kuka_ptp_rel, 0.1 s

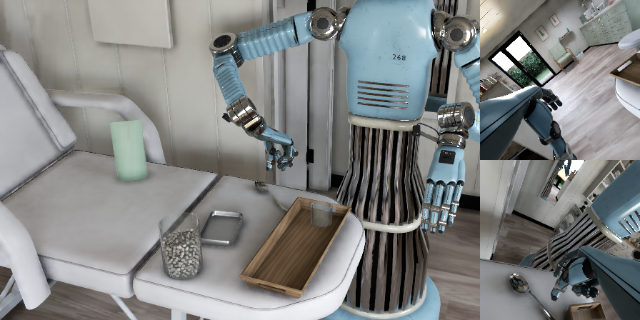R joints 22 75 -40 110 103 -87 -116, 270 -277 106, 20 -8 -98, -81 55 -21, 30, tips 16 66 127, 26 112 127, 7 112 127, -9 63 72, -20 61 63. L joints 14 35 -10 125 17 -80 30, 514 211 184, 0 0 -100, -100 0 0, 108, tips 16 -23 126, 25 -155 127, 7 -155 127, -11 -156 122, -28 -156 103. Torso joints 408. Camera 1861 310 1002, -81 -36 -46, -39 92 -4

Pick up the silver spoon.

R: PTP_REL {A1 -1.92, A2 0.03, A3 -0.29, A4 -3.82, A5 1.25, A6 -0.34, A7 -3.46}
R: GRIP(30.1)
